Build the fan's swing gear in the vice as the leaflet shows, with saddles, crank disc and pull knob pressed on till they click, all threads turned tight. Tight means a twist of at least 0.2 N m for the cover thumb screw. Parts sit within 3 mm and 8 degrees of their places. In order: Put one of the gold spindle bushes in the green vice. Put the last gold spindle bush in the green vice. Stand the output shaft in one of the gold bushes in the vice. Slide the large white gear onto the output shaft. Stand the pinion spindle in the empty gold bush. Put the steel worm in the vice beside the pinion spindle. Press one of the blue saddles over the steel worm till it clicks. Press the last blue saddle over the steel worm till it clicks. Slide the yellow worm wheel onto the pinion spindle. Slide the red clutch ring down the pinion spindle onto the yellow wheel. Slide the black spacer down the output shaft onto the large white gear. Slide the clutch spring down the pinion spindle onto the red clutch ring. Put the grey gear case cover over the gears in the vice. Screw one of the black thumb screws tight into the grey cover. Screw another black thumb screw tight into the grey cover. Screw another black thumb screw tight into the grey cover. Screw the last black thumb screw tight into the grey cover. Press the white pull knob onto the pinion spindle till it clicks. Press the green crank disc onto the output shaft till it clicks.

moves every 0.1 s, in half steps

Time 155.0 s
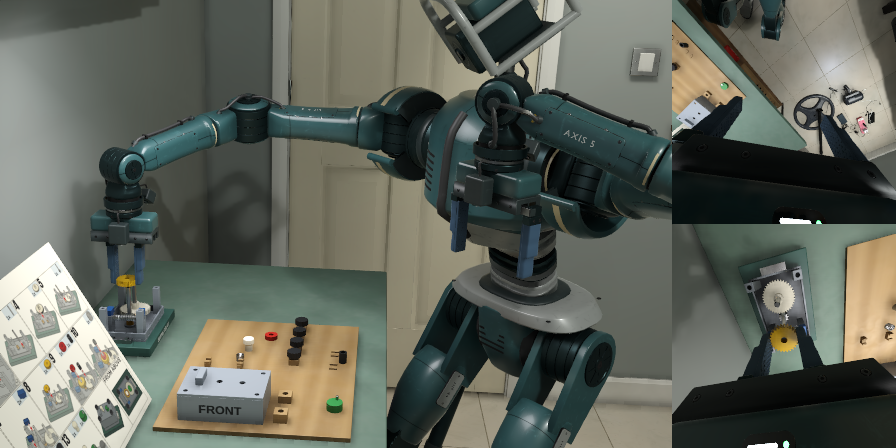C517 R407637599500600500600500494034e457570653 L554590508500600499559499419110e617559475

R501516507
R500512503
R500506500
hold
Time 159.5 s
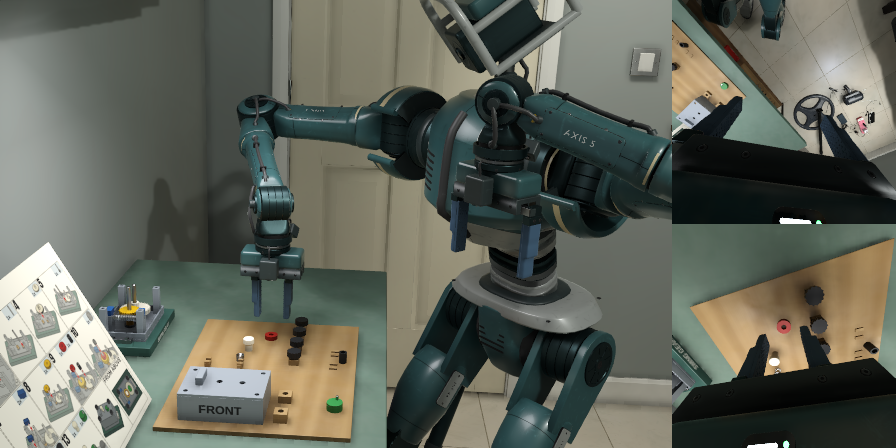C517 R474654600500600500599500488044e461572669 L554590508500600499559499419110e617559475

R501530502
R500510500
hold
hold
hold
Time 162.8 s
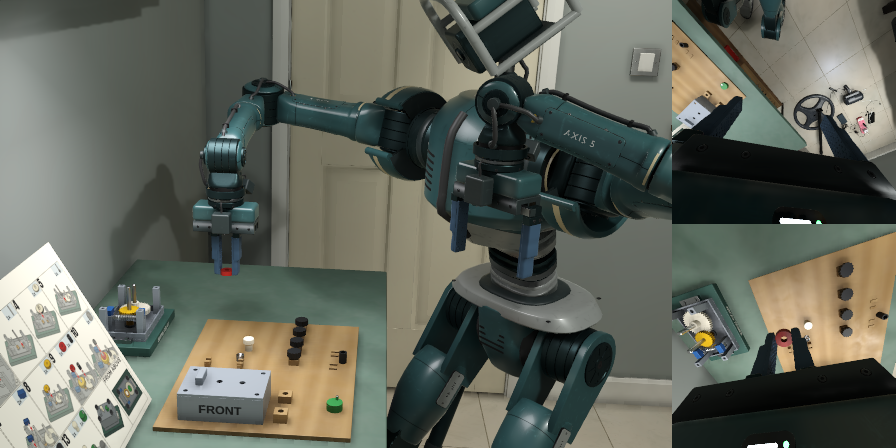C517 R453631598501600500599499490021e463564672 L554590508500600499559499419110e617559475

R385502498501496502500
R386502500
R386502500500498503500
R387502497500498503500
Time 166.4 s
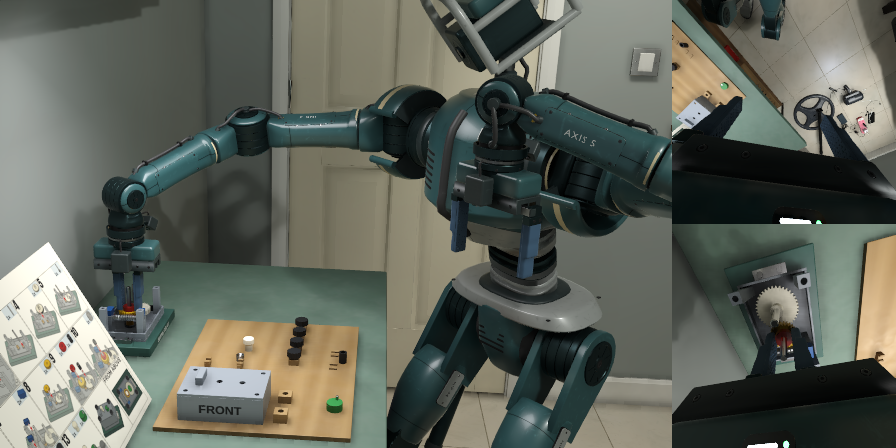C517 R407651600500600500600500494021e457576652 L554590508500600499559499419110e617559475

hold
hold
hold
hold
hold
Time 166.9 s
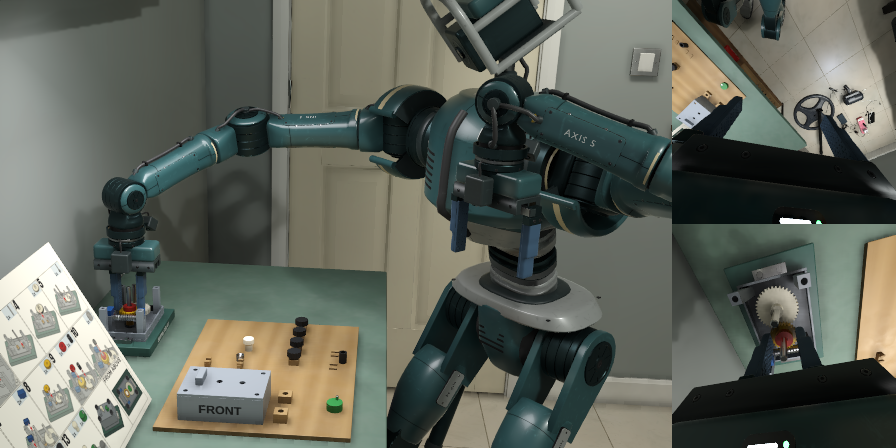C517 R407651600500600500600500494032e457576652 L554590508500600499559499419110e617559475

R500470500e501482507
R504442499e500466513
R523426494
R550432488
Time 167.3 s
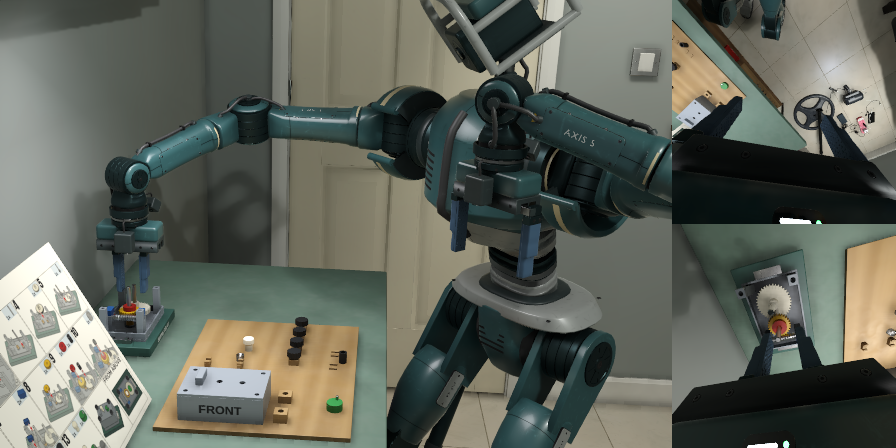C517 R411640599500600500600500494032e458570655 L554590508500600499559499419110e617559475

R576458479500502500500
R598484475
R609500473
R611502472499502498500e506490521
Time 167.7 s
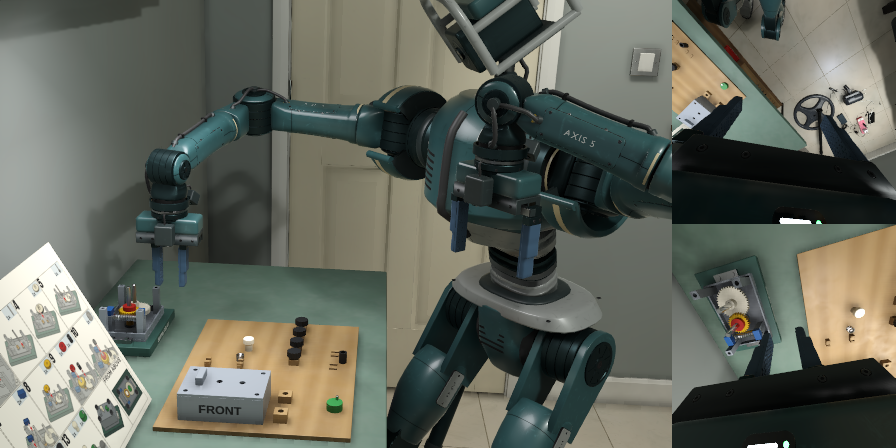C517 R431636595499600500600501493032e459567662 L554590508500600499559499419110e617559475

R610502470499504498500e502490506
R608500471e501490502
R610500470500502497500
R611500472500502497500
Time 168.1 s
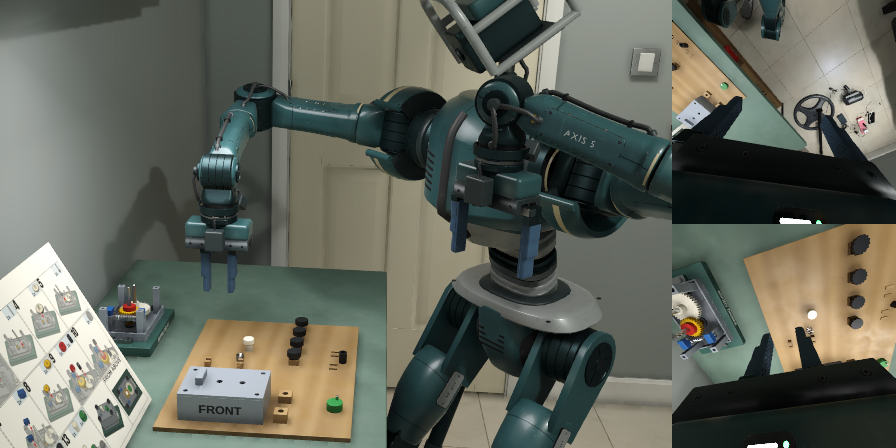C517 R454636589500600500600500491032e460565663 L554590508500600499559499419110e617559475

R611500472
R609502473499502498500
R608502471
R608500471500502500500e490492444
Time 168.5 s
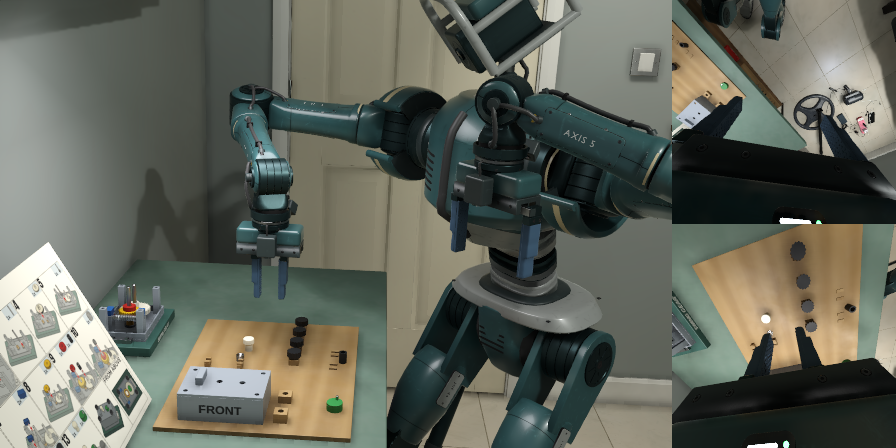C517 R477636584500600500599500490032e458565656 L554590508500600499559499419110e617559475

R608500471e490490434
R609502473500502497500e493494425
R603512475500502497500
R592526477
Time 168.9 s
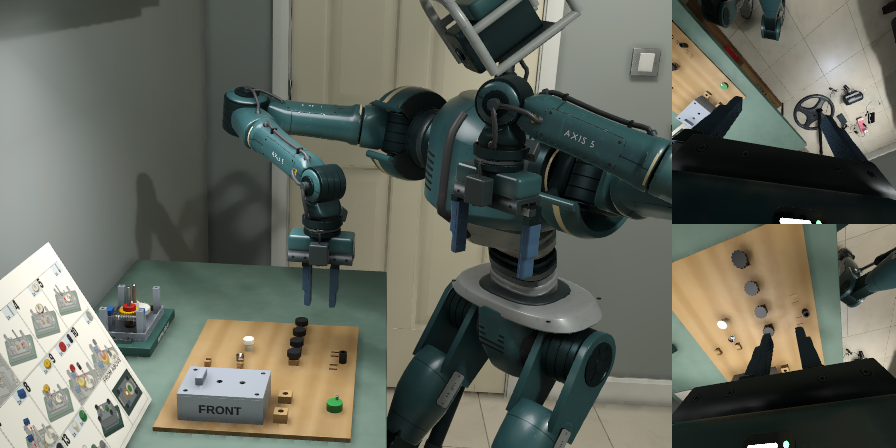C517 R499638579500600500599500489032e457564641 L554590508500600499559499419110e617559475

R570546482500502500500
R547562488
R523564494
R510554500499500498500
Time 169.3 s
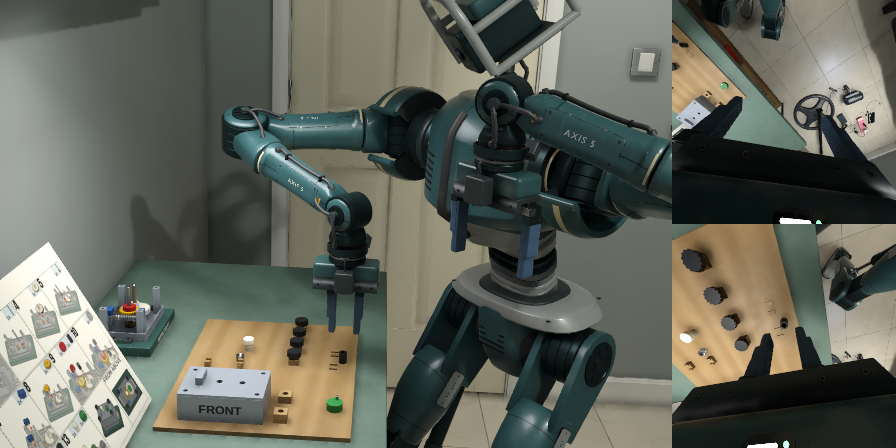C517 R507650577500600501599500488032e458572629 L554590508500600499559499419110e617559475

R501532502
R500512500
hold
hold
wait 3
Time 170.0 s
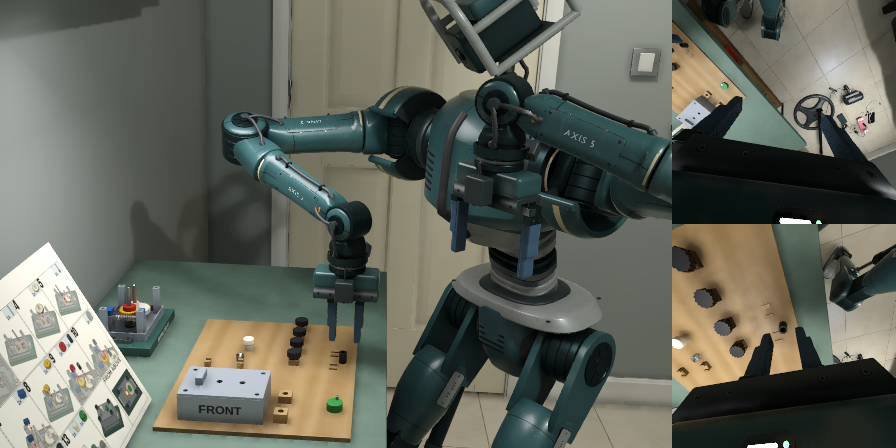C517 R508653577500600500599500487032e458575628 L554590508500600499559499419110e617559475

R497518500500500500494
R497538500
R497544500
R499538498e502516493
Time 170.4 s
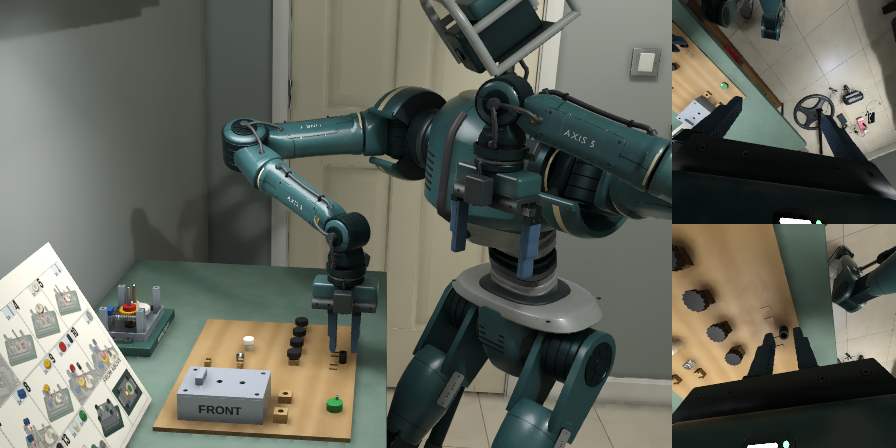C517 R507658577500600500599500487026e458578628 L554590508500600499559499419110e617559475

R500524500
hold
hold
hold
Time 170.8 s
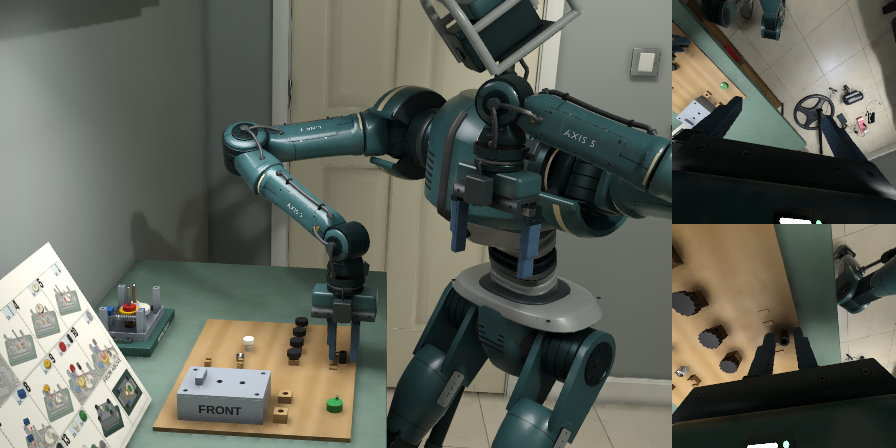C517 R507662577500600500599500487026e459579627 L554590508500600499559499419110e617559475

R500498500500500500474
hold
hold
hold
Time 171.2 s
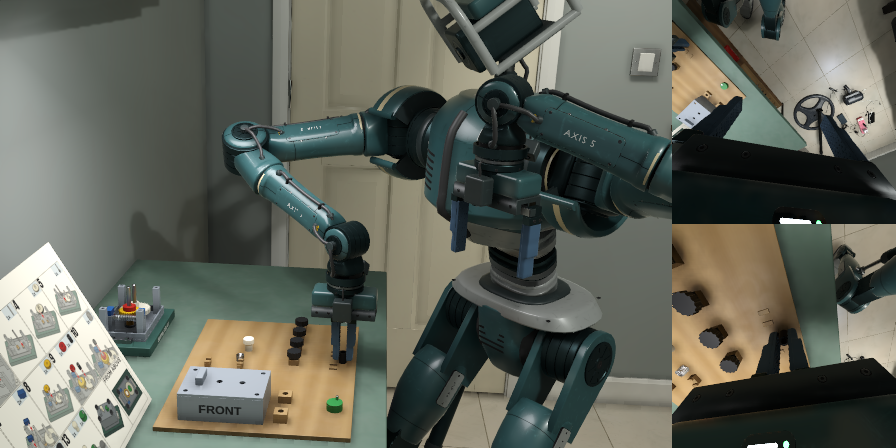C517 R507661577500600500599500487012e459579627 L554590508500600499559499419110e617559475

hold
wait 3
R500472500
R497442500
R488414502
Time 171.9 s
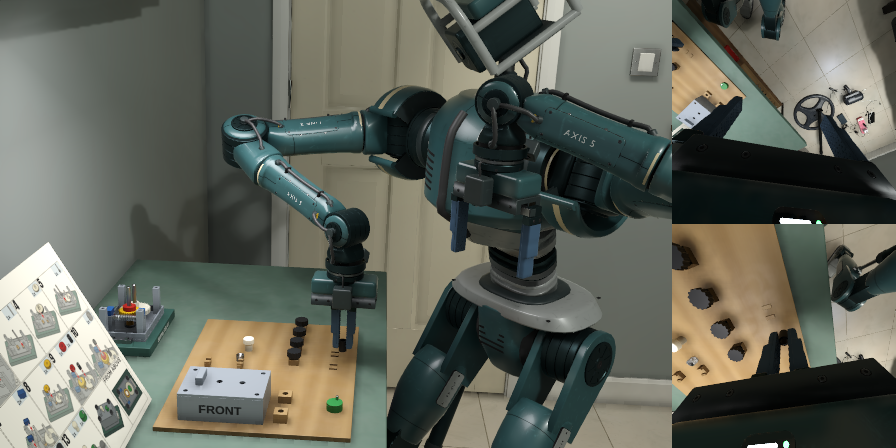C517 R507653577500600500599500488012e458576628 L554590508500600499559499419110e617559475

R478404508500502500500
R457406514
R437420521502504499500
R418440526502506499500e503464583
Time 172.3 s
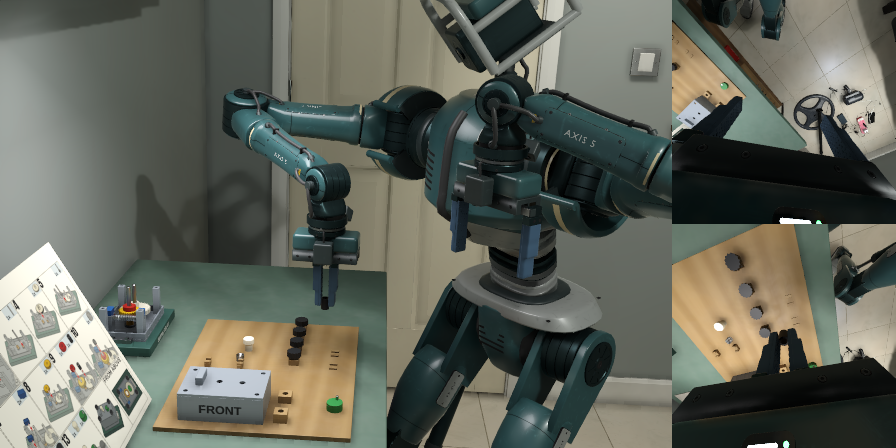C517 R496635580501600500599499485012e457565640 L554590508500600499559499419110e617559475

R406462530501506502500e507476582
R398482534501506502500e509494581
R396494533500506500500e511504571
R394498535500506500500e513502564
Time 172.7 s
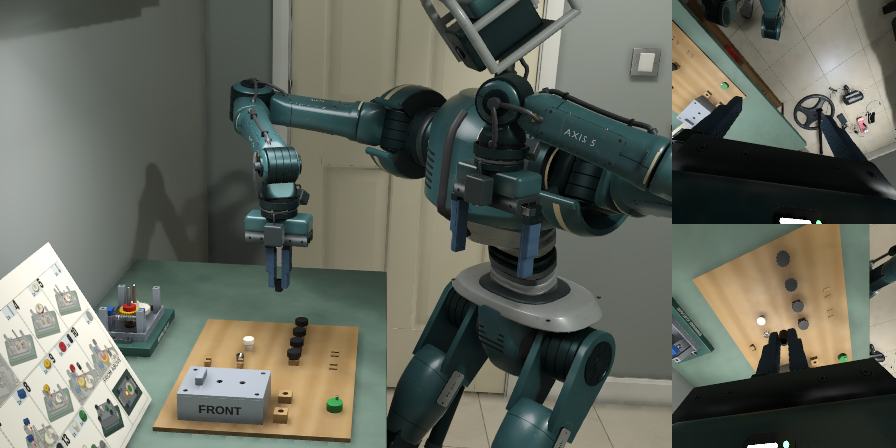C517 R475631586501600500598499481012e458563657 L554590508500600499559499419110e617558475

R394500535501506502500
R394500535501506502500
R394500535501506502500
R394502535501506502500
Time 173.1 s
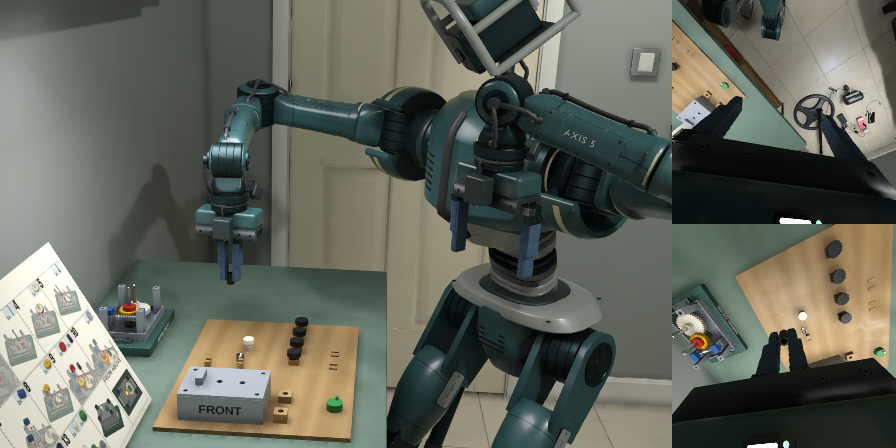C517 R453631593501600500597499477012e461564666 L554590508500600499559499419110e617559475

R396500533501506502500
R396500533500506500500
R396500533500506500500e500500500
R394500535500506503500e496496488
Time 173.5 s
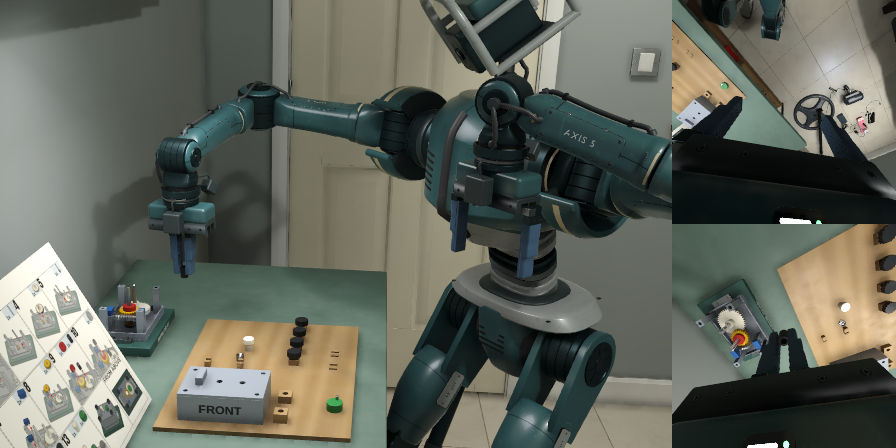C517 R431631600502600500596498473012e461566667 L554590508500600499559499419110e617559475

R396500533500506503500
R397502532501506502500
R403506530501506502500
R430522521
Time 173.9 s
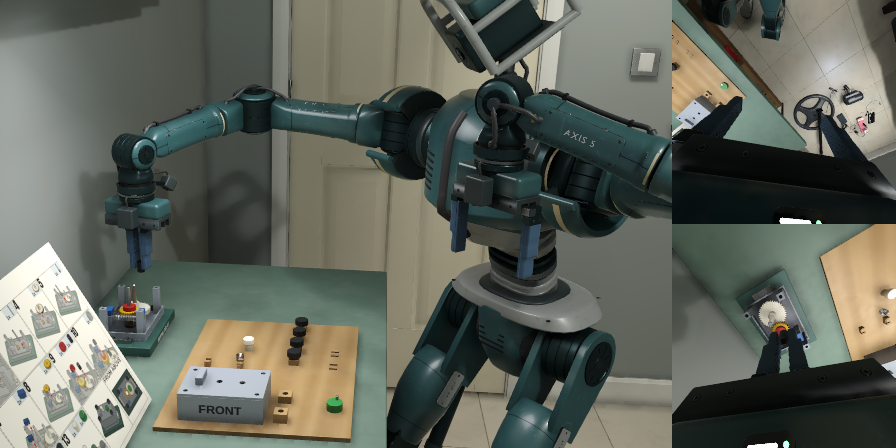C517 R410632606501600500595499469012e459566662 L554590508500600499559499419110e617559475

R462536510
R487528503
hold
R500500500
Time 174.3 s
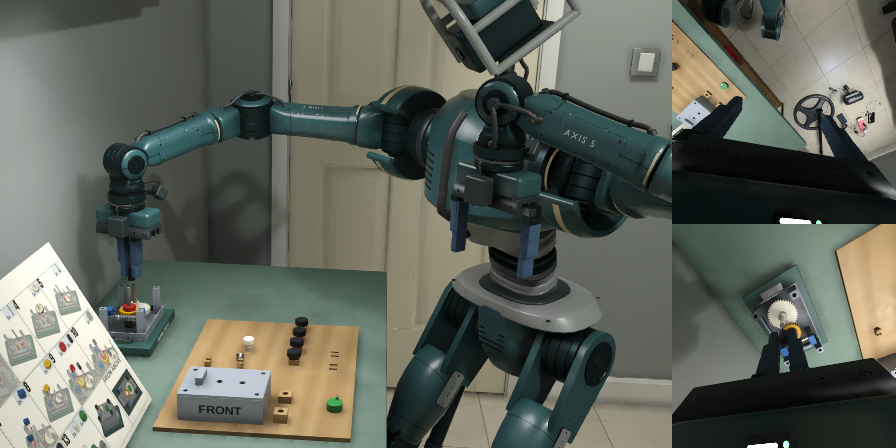C517 R407637607501600500595499469012e459569659 L554590508500600499559499419110e617559475

hold
hold
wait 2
R502510506500502500500
R503520513498502501500
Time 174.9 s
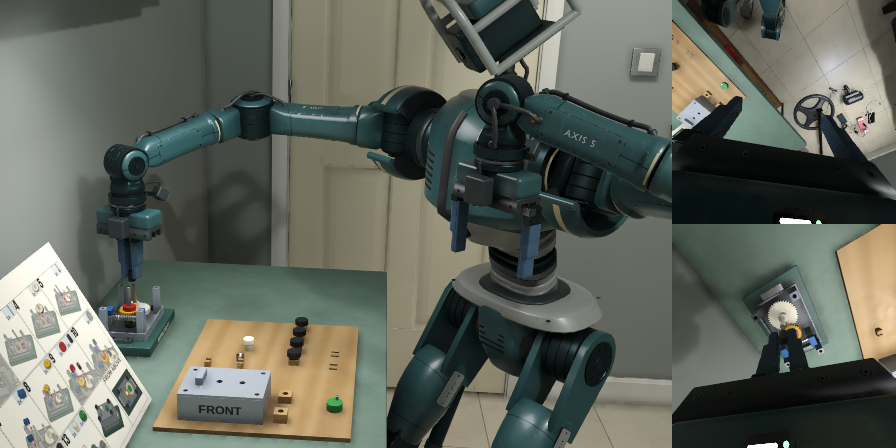C517 R407638608501600500595500468012e459569660 L554590508500600499559499419110e617559475

R502522512
R501514504
R500506500
hold
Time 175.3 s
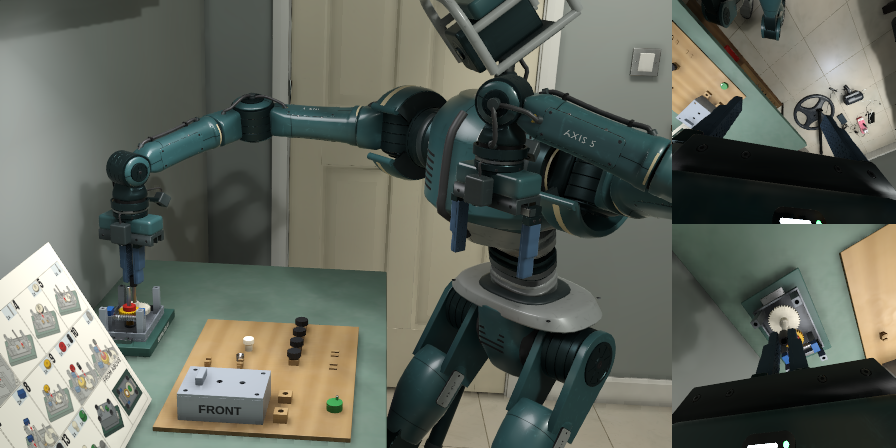C517 R407641609500600500595500468012e459571661 L554590508500600499559499419110e617559475

hold
R500514500
R500528500
R500536500
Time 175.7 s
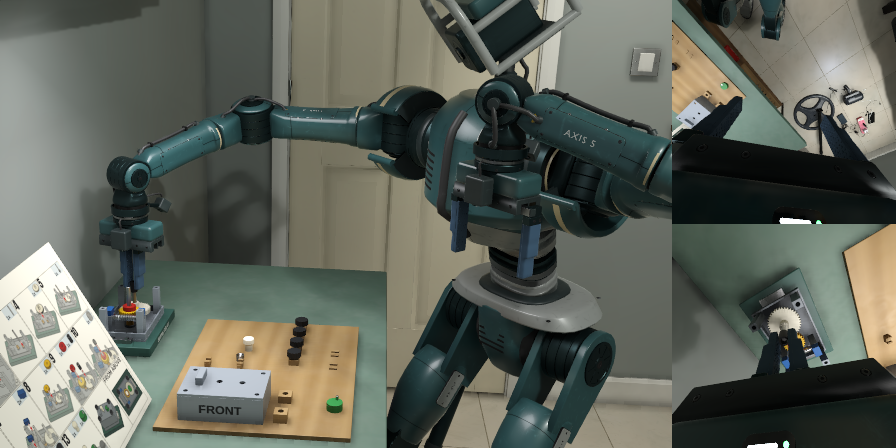C517 R407644609500600500595500468012e459572661 L554590508500600499559499419110e617559475

R500532500
R500526500e497504493
R500518500
R499508498
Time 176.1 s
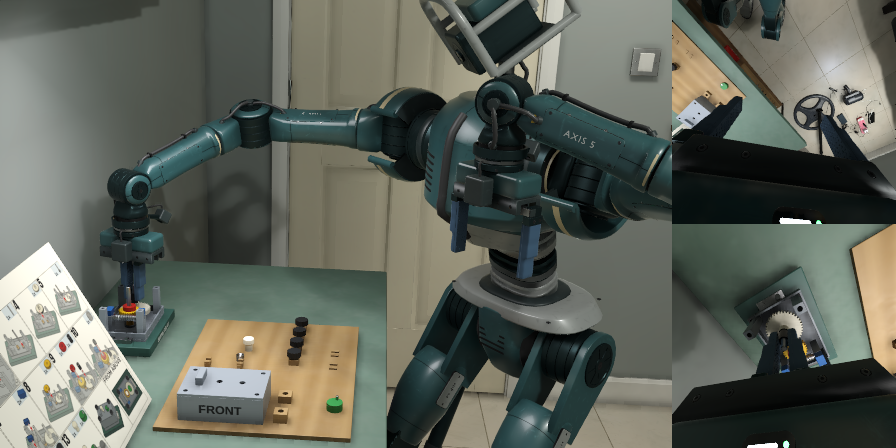C517 R407649609500600500595500468012e459573659 L554590508500600499559499419110e617559475

hold
hold
R500502500500500500510
hold
hold
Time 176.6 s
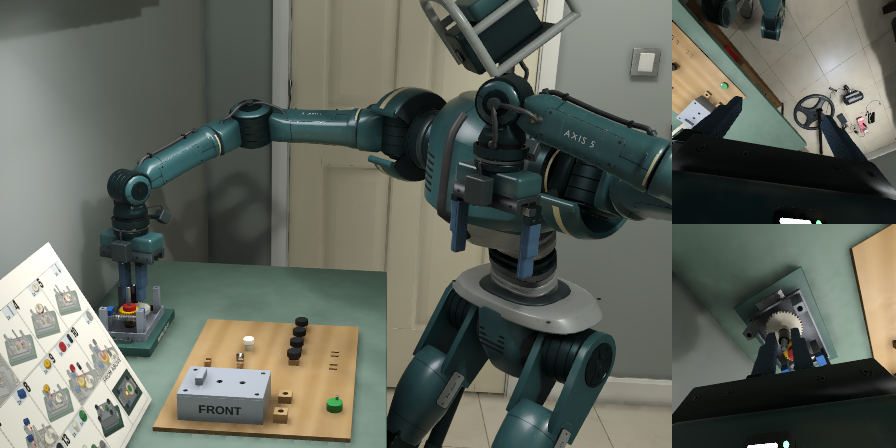C517 R407649609500600500595500468020e458573659 L554590508500600499559499419110e617559475

hold
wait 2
R500472500
R503444497500498500500
R525432483500494500500
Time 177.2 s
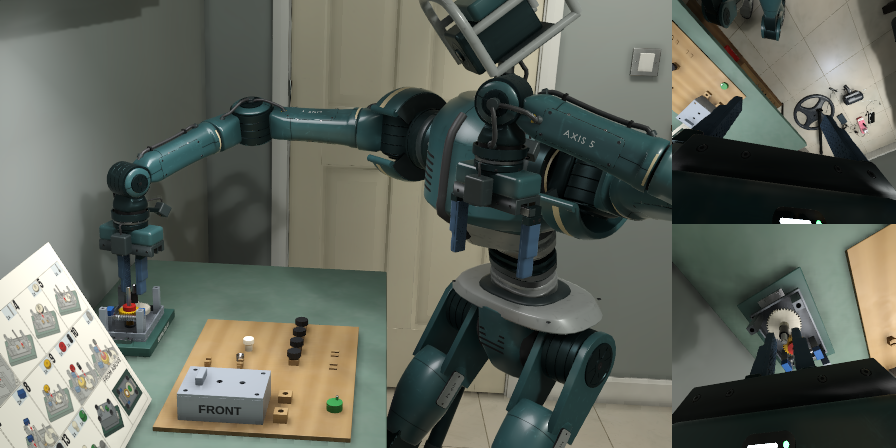C517 R407644608500600499595500468022e459571661 L554590508500600499559499419110e617559475

R550444467500490500500
R575466452500486500500
R587488445502484499500e501484502
R593500440502482499500
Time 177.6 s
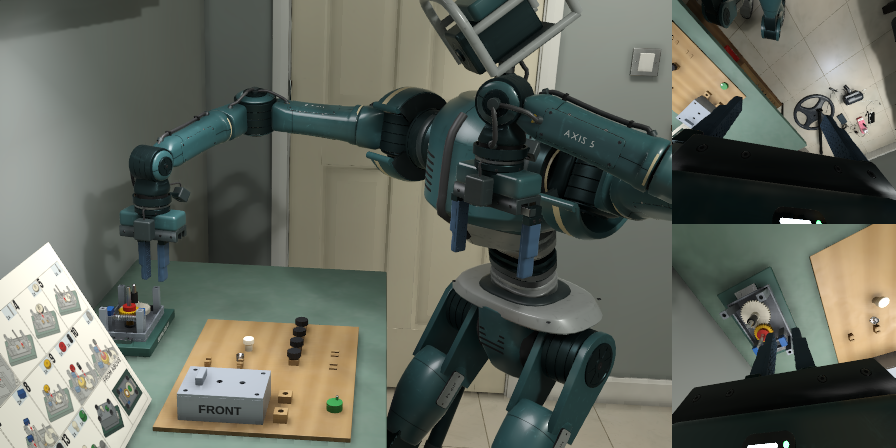C517 R421636600500600500597500477022e460567663 L554590508500600499559499419110e617559475

R593502437499480498500
R593502440499480498500
R593500440499482498500
R593502440502482499500e491492461
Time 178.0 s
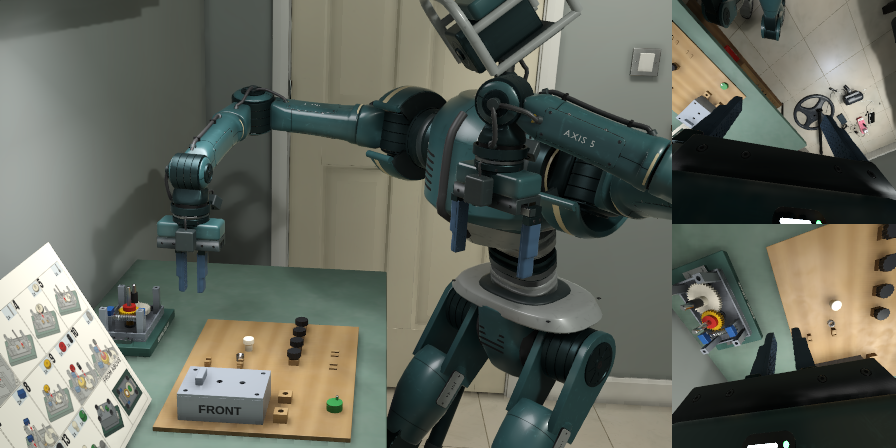C517 R441636588500600500600500491022e459567659 L554590508500600499559499419110e617559475

R590508442502482499500e491492454
R579524448499484498500e492504455
R567544459499488498500e493516457
R547560472500492500500
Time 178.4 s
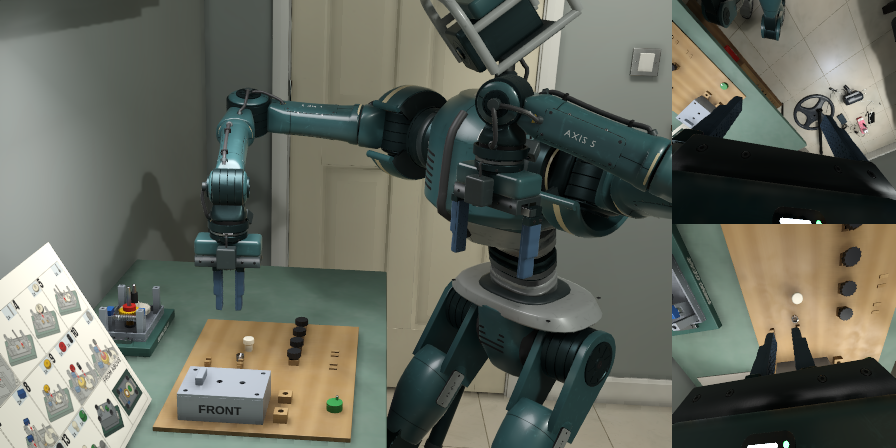C517 R457640578500600500600500501022e457567650 L554590508500600499559499419110e617559475

R529566482500494500500
R514564491
R503554497
R498532501
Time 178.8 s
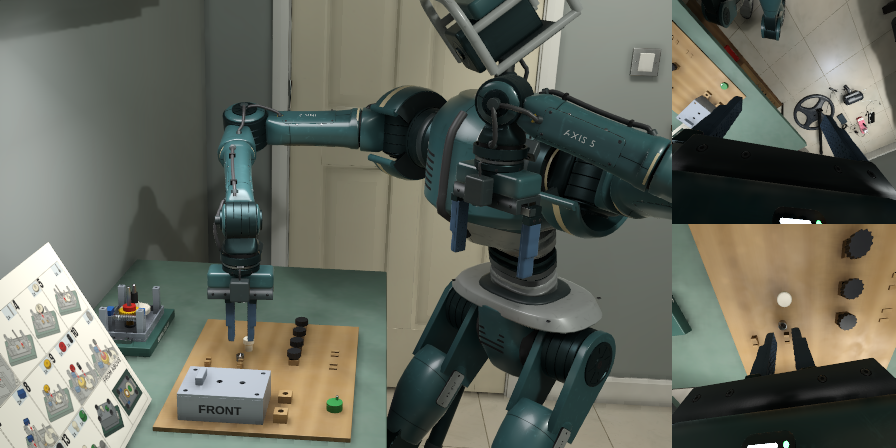C517 R462653575500600501600500505022e457573645 L554590508500600499559499419110e617559475

hold
hold
hold
hold
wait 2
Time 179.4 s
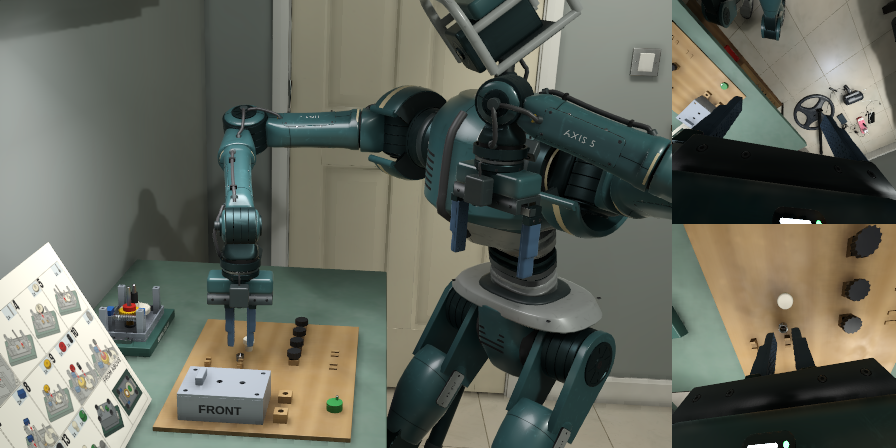C517 R462655575500600500600500505022e457574645 L554590508500600499559499419110e617559475

R498516501500500500504
R498530504
R500538503
R500532500
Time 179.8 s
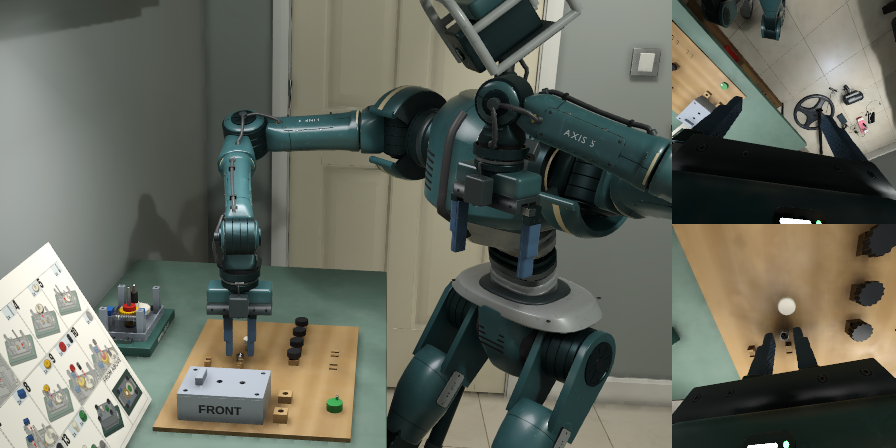C517 R462661575500600500600500505026e457577645 L554590508500600499559499419110e617559475

R500520500e501506494
Re500498497
hold
hold
R500500500500500500474
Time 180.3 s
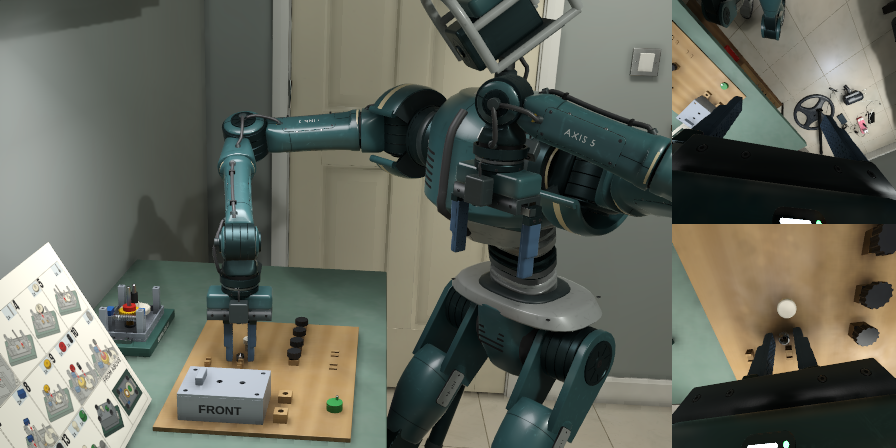C517 R462663575500600500600500505026e457577644 L554590508500600499559499419110e617558475

hold
hold
hold
hold
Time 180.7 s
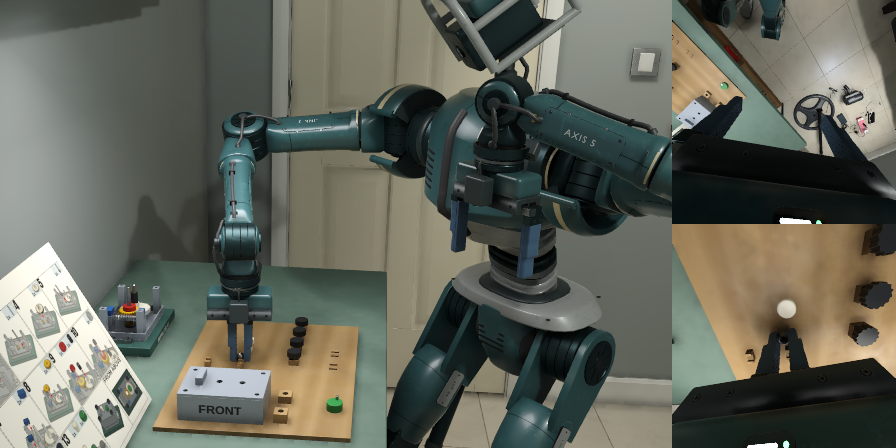C517 R462663575500600500600500505013e457577644 L554590508500600499559499419110e617558475

hold
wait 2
R500474500
R500444500
R499416498
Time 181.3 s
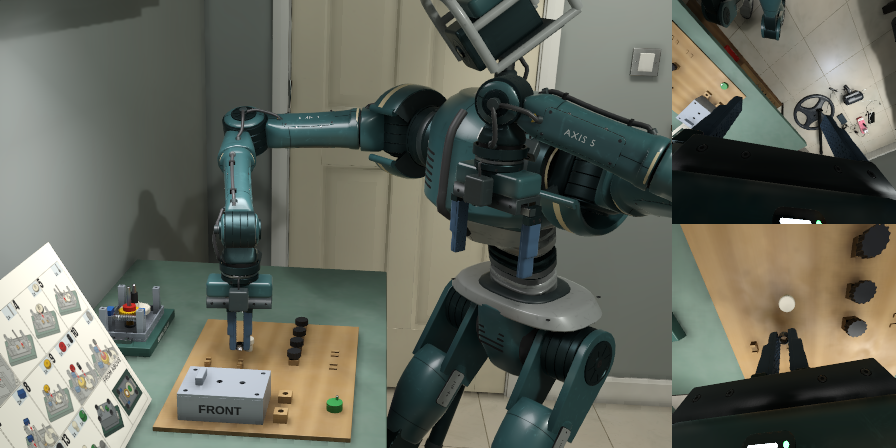C517 R462655576500600500600500505013e457575645 L554590508500600499559499419110e617558475

R498404501e501452517 Le498500501
R488400504e502450519
R473406511e505460525
R446426523500504500500e507470533
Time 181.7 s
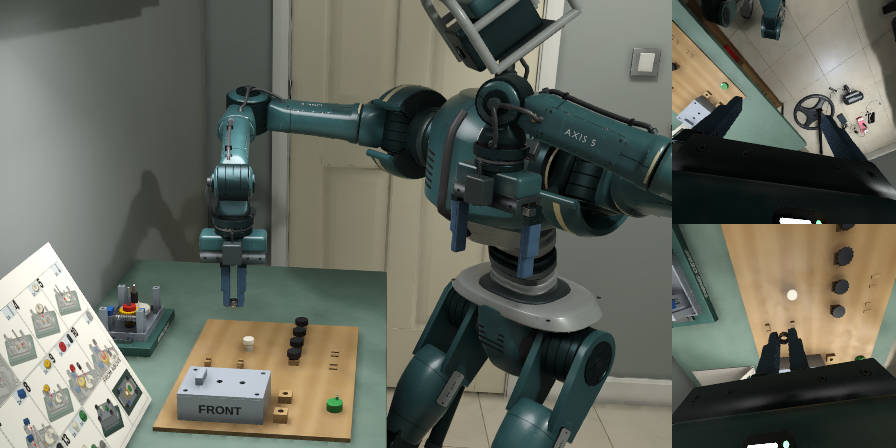C517 R458635577500600500600500505013e457565650 L554590508500600499559499419110e617558475

R424452533500506500500
R411476539500506500500
R405492541500506500500
R403500543501506502500
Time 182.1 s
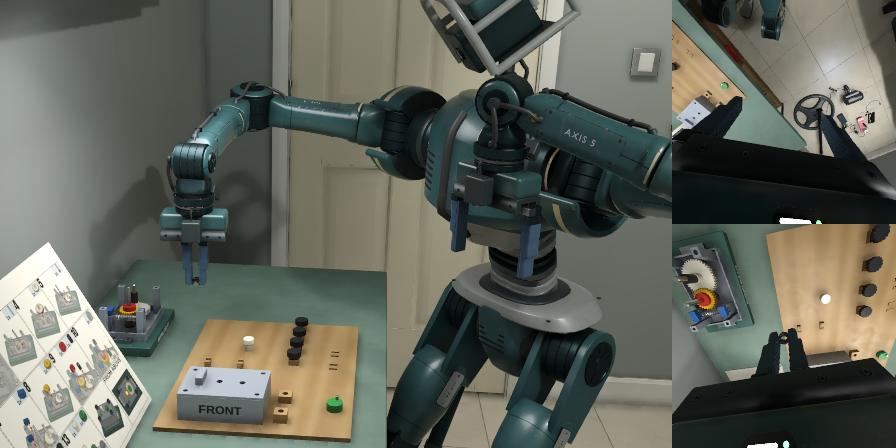C517 R439630585500600500600500500013e458564656 L554590508500600499559499419110e617559475

R402502544501506502500
R403502543501504502500e500502500
R403500543501504502500e498500491
R405500541501506502500e496502483
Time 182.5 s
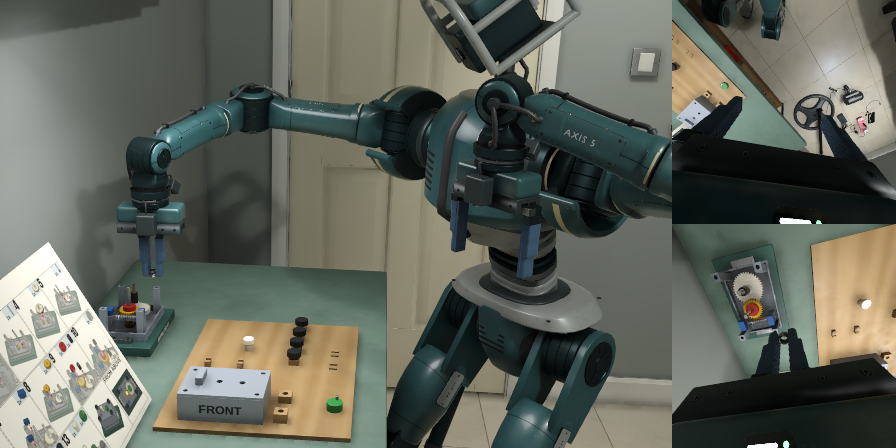C517 R418630593500600500600500497013e458565656 L554590508500600499559499419110e617559475

R412508538501506502500
R437524528
R467536514
R488528504
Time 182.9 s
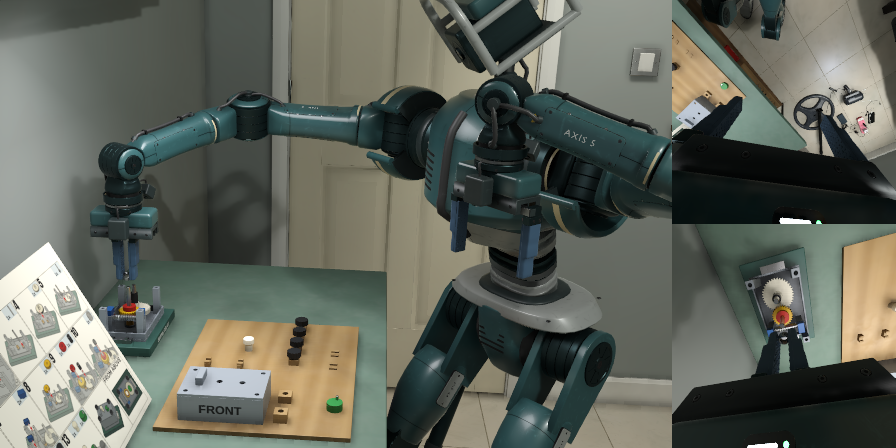C517 R407635598500600500600500495013e457568652 L554590508500600499559499419110e617559475

hold
R500500500
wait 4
R501510507
R502520512500502500500
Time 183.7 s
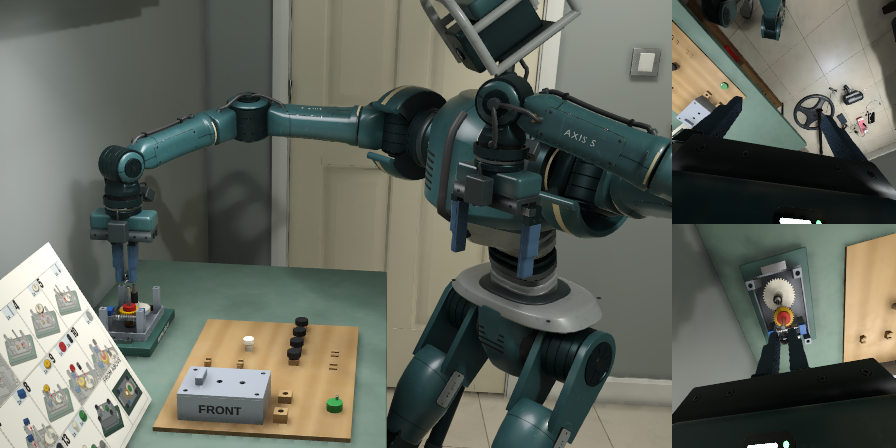C517 R407637599500600501600500495013e457569653 L554590508500600499559499419110e617559475

R500522510
R501514504
R500506500
hold
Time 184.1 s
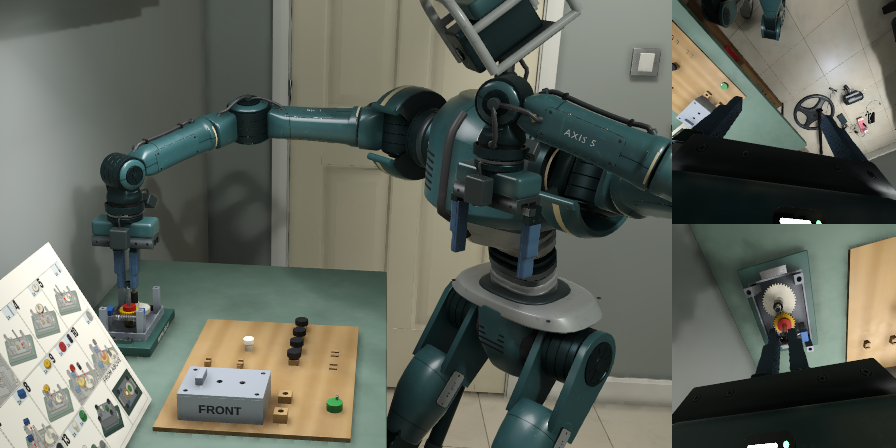C517 R407640600500600501600500494013e457570653 L554590508500600499559499419110e617559475

hold
hold
R500514500
R500528500
R500536500
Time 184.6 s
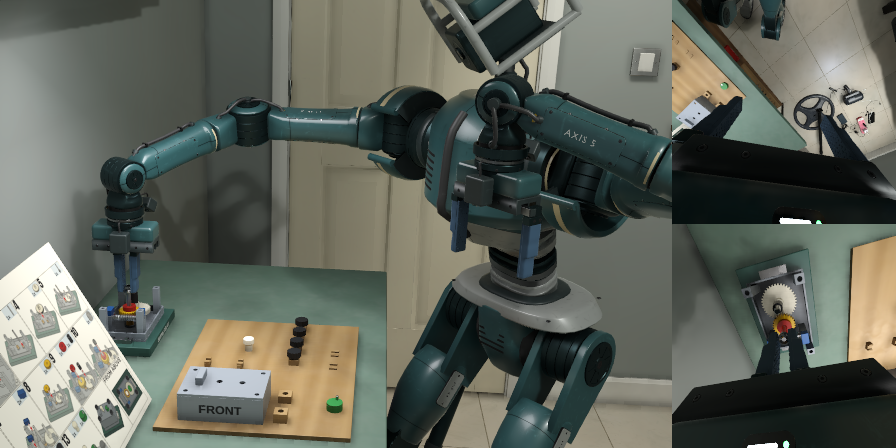C517 R407643600500600501600500494013e457572653 L554590508500600499559499419110e617559475

R500534500
R500528500
R500520500
hold
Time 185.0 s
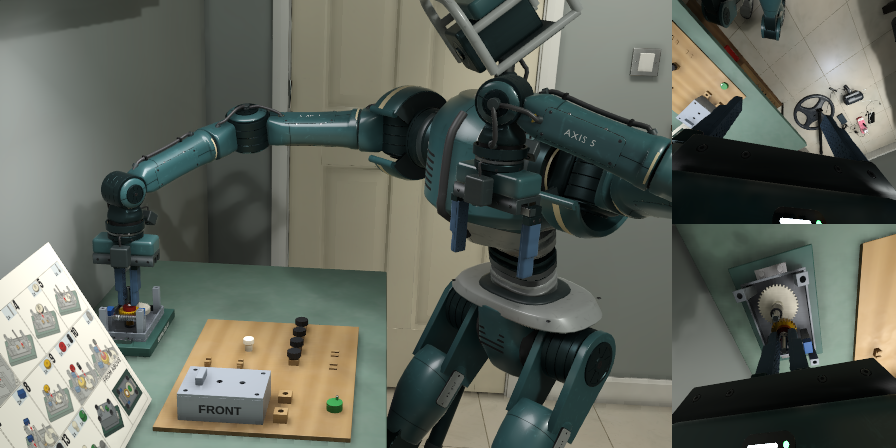C517 R407649600500600501600500494013e457574652 L554590508500600499559499419110e617559475

hold
hold
hold
R501502502500500500510
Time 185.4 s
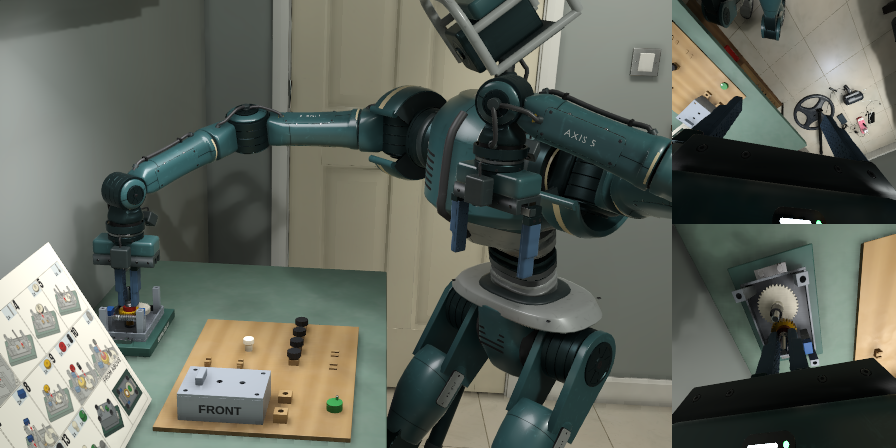C517 R407649600500600500600500494013e457575652 L554590508500600499559499419110e617559475

R501502502500500500509
R500502500
hold
hold
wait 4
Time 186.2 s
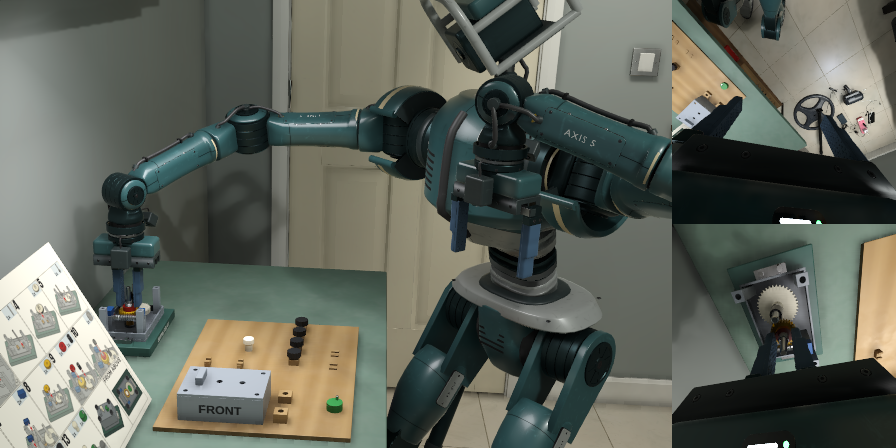C517 R407649600500600501600500494022e457575652 L554590508500600499559499419110e617559475

R500472500
R502444496e501470504 Le500500500
R515434475
R534448449
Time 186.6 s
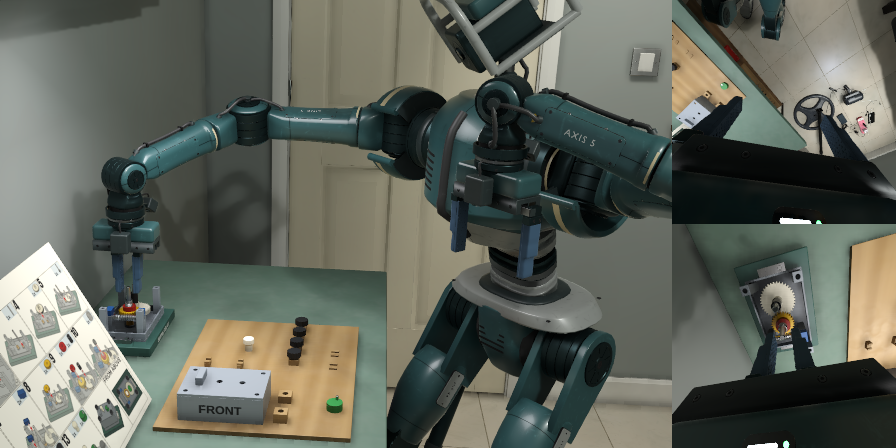C517 R407642599499600500600501494022e457570653 L554590508500600499559499419110e617559475

R547470425
R556488413
R561498407e497490448
R561502407499498498500
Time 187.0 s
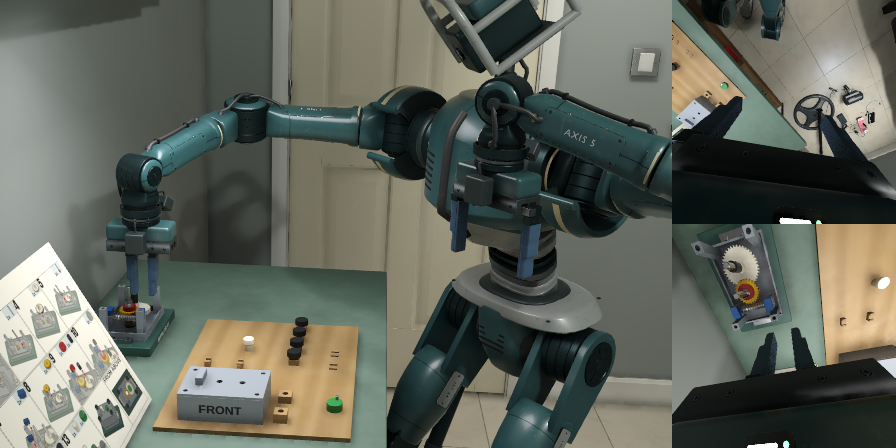C517 R418636584500600501600500494022e457568645 L554590508500600499559499419110e617558475

R559500408
R560502410
R560500410
R559500408e510494427
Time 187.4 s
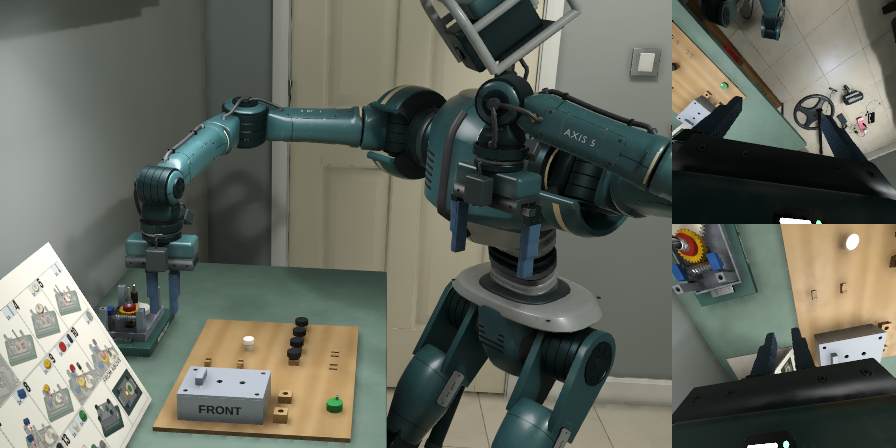C517 R433636562500600501600500495022e457568632 L554590508500600499559499419110e617558475

R559500408
R559500408498500501500
R559504411
R554510417
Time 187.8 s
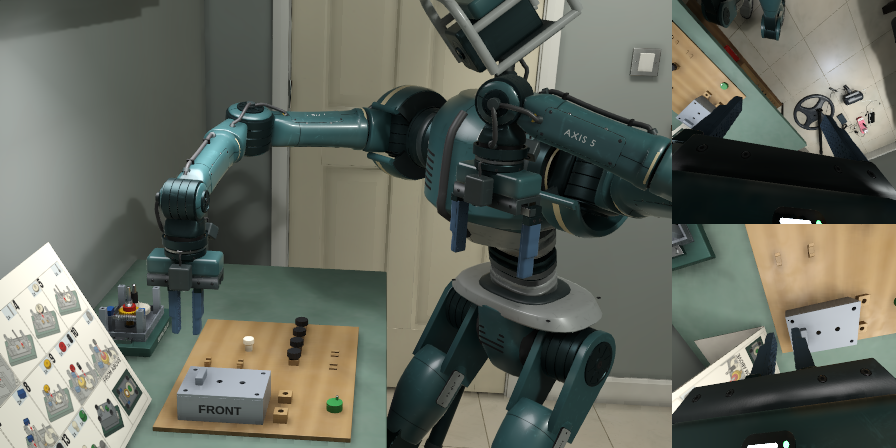C517 R446636544500600500600500494022e461568616 L554590508500600499559499419110e617558475

R539526443
R520538471
R505530491
hold
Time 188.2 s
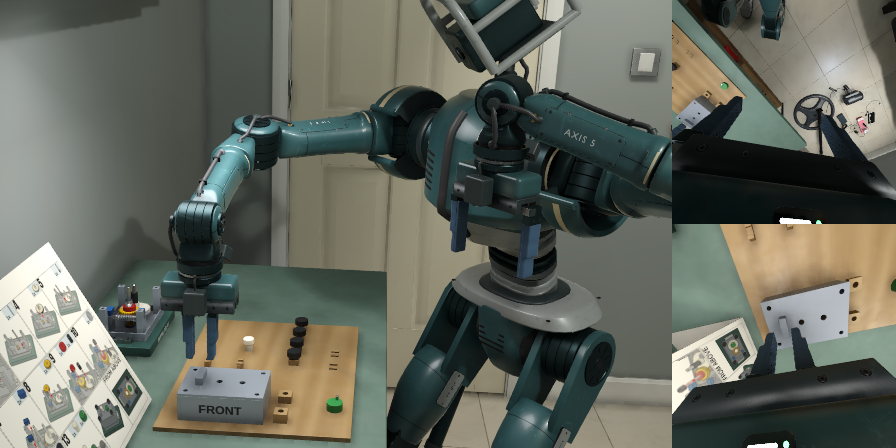C517 R451642536500600500600500494022e465573608 L554590508500600499559499419110e617558475

R500500500
hold
hold
hold
hold
